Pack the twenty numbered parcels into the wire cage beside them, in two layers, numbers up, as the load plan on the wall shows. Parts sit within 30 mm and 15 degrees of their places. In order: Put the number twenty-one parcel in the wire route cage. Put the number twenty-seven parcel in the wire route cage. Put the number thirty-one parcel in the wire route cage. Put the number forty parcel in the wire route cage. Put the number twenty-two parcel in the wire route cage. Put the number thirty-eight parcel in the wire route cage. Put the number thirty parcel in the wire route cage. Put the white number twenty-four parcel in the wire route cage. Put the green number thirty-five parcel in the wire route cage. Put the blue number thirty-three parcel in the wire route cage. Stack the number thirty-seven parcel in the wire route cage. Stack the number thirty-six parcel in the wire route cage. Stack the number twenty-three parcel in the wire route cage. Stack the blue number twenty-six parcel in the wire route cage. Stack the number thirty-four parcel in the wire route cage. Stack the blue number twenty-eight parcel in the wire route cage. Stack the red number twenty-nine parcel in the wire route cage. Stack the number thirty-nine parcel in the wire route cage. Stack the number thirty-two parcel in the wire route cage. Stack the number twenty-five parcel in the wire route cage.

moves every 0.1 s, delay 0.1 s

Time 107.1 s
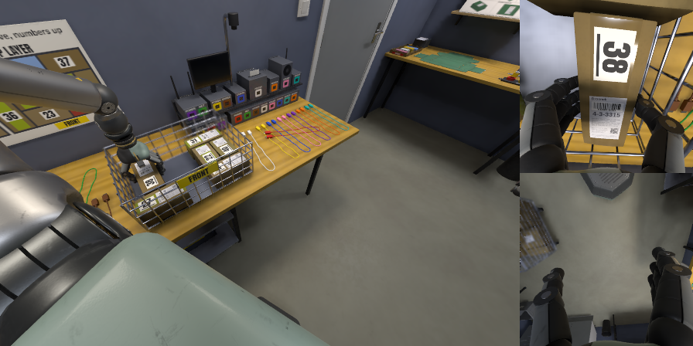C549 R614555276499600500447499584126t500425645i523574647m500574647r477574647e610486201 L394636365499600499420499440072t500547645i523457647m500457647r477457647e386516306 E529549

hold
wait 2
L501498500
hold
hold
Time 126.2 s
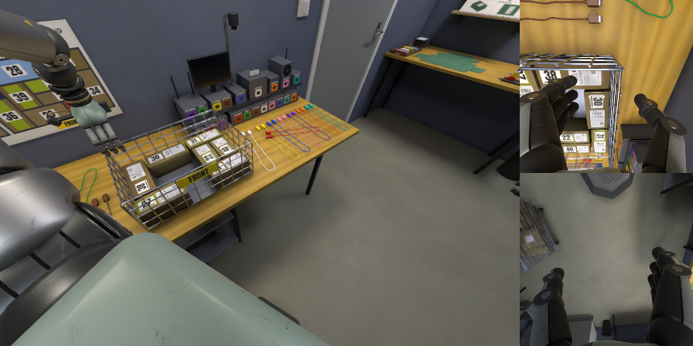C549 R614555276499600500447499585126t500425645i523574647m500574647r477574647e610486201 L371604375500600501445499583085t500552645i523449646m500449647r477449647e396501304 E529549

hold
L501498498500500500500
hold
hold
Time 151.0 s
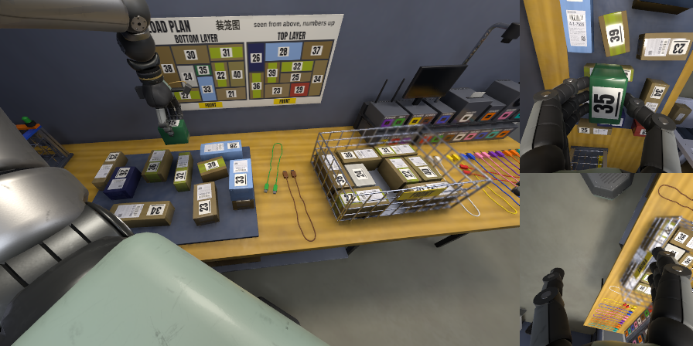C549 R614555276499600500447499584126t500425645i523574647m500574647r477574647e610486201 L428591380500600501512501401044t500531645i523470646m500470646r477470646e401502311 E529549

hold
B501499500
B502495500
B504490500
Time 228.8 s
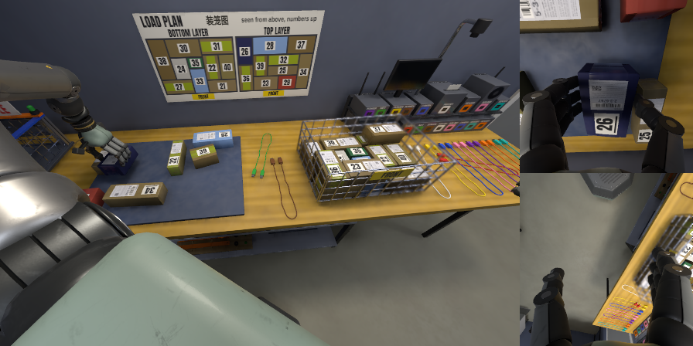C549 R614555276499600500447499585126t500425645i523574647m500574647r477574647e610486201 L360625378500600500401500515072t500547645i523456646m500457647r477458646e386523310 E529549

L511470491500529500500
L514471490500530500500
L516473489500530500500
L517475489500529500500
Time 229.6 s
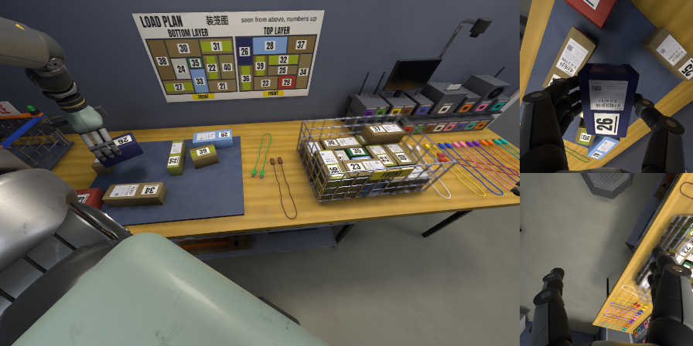C549 R614555276499600500447499585126t500425645i523574647m500574647r477574647e610486201 L373604369499600500451499587072t500547645i523456646m500457647r477458646e394499299 E529549

L523483485500530500500
L523485485500530500500e507485485
L524487484500529500500e497494482
L525488483500529500500e490500481
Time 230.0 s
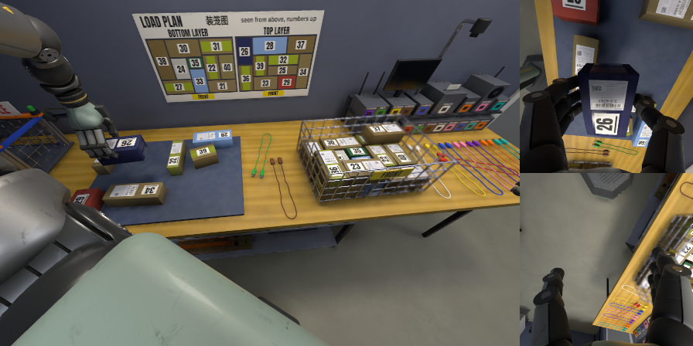C549 R614555276499600500447499584126t500425645i523574647m500574647r477574647e610486201 L384597362499600500494500600072t500547645i523456646m500457647r477458646e396492291 E529549

L525489483500530500500e487503482
L525492484499530500500e485507485
L525494484499529500500e485510487
L524495484500528499500e486511489
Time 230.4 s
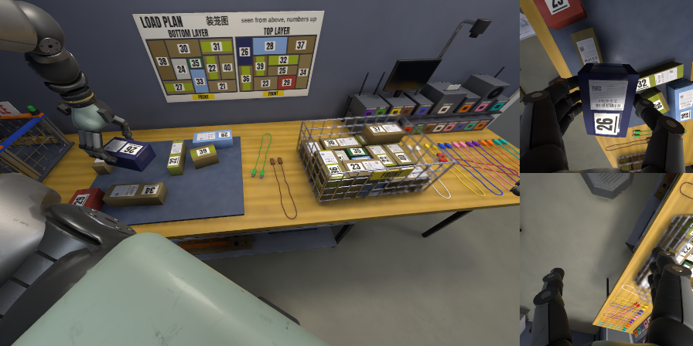C549 R614555276499600500447499584126t500425645i523574647m500574647r477574647e610486201 L395594356499600500539500592072t500547645i523456646m500457647r477458646e390495283 E529549

L523496485500526499500e490507491
L520497487500522500500e495503494
L514498490500516500500e497503497
Le498503500
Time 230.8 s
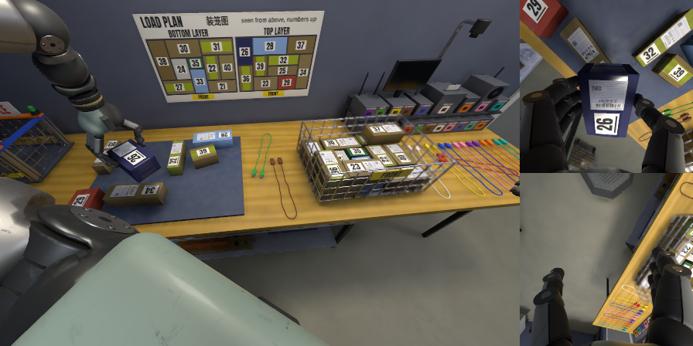C549 R614555276499600500447499585126t500425645i523574647m500574647r477574647e610486201 L403593351500600501567500574072t500547645i523456646m500457647r477458646e387497280 E529549

L502499498
hold
hold
B502500497
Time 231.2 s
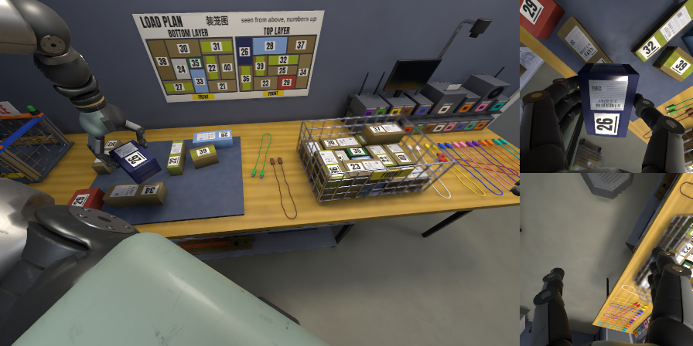C549 R614555276499600500447499585126t500425645i523574647m500574647r477574647e610486201 L403594350500600501568500573072t500547645i523456646m500457647r477458646e387497279 E529549

B507498489
B514495477
B522493466
B530491455
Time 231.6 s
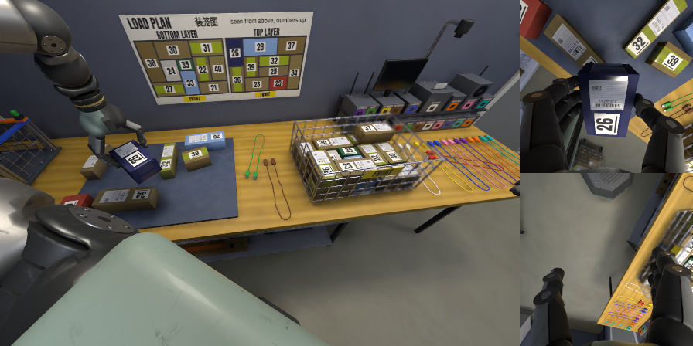C549 R614555276500600501447499584126t500425645i523574647m500574647r477574647e611486202 L404594351500600501568499574072t500547645i523456646m500457647r477458646e388497280 E529549

B536488445
B539486437
B543485430
B546484427
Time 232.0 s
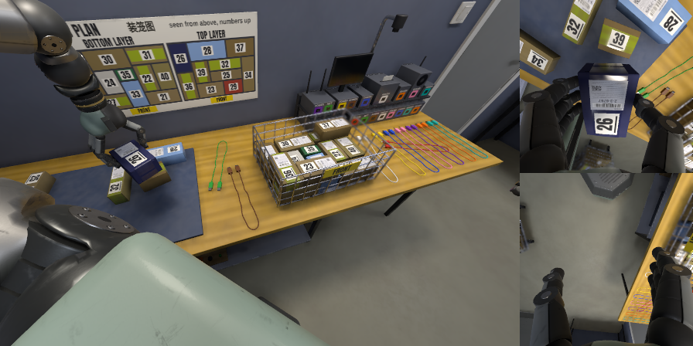C549 R614555276499600500447499585126t500425645i523574647m500574647r477574647e610486201 L404594350500600500568500574072t500547645i523456646m500457647r477458646e387497279 E529549

B548483425
L500498498 B548483424
B546484425
B543485430
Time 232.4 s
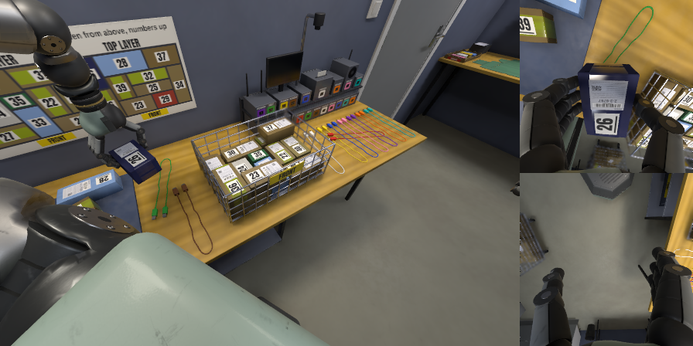C549 R614556276499600500447499585126t500425645i523574647m500574647r477574647e610486200 L403594350500600500568500574072t500547645i523456646m500457647r477458646e386497279 E529549

B540486435
B535488444
B530490452
B524492462
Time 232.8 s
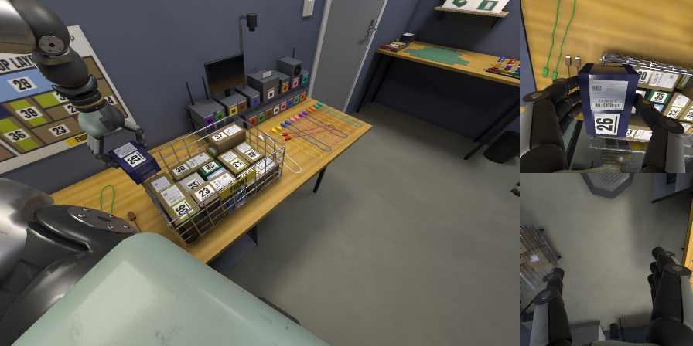C549 R613555276499600500447499585126t500425645i523574647m500574647r477574647e609486200 L403593350500600500568500574072t500547645i523456646m500457647r477458646e386497278 E529549

B518494472
B509497485
hold
hold
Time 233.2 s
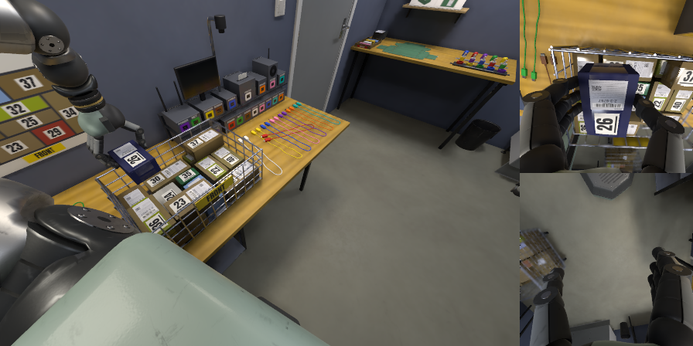C549 R613556276499600500447499584126t500425645i523574647m500574647r477574647e609486200 L403593350500600500568500574072t500547645i523456646m500457647r477458646e385497278 E529549

hold
hold
hold
hold
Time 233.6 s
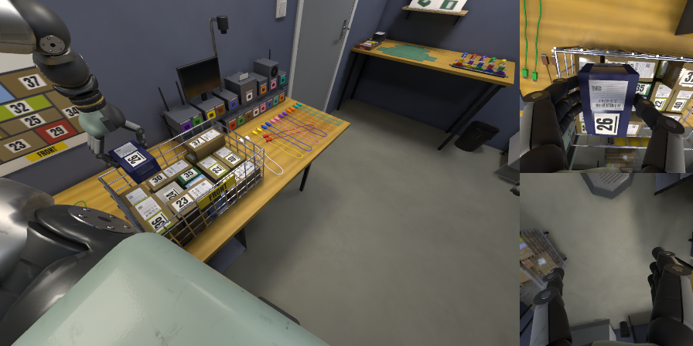C549 R614555276499600500447499585126t500425645i523574647m500574647r477574647e610486201 L403594350500600500568500574072t500547645i523456646m500457647r477458646e387497280 E529549

hold
hold
hold
hold
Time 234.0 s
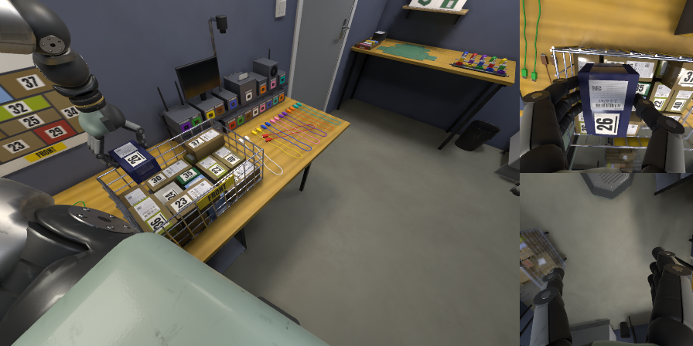C549 R614555276499600500447499585126t500425645i523574647m500574647r477574647e610486201 L403593350500600501568500574072t500547645i523456646m500457647r477458646e387497279 E529549

L495508496499502500500
L491519493498504500500
L492530494
L494535496499502499500
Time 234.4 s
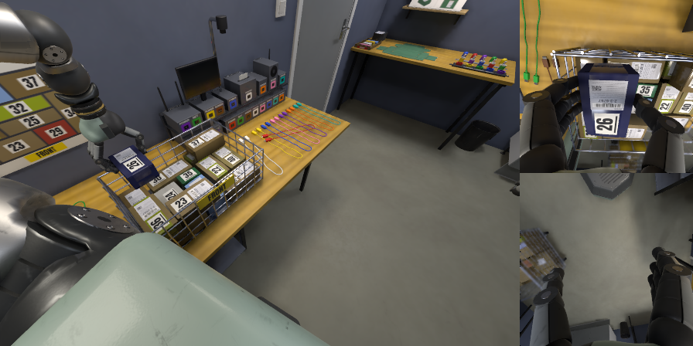C549 R614555276499600500447499584126t500425645i523574647m500574647r477574647e610486201 L400601349500600499570501571072t500547645i523456646m500457647r477458646e384500281 E529549

L496534496
L498530496
L498523495
L496518493
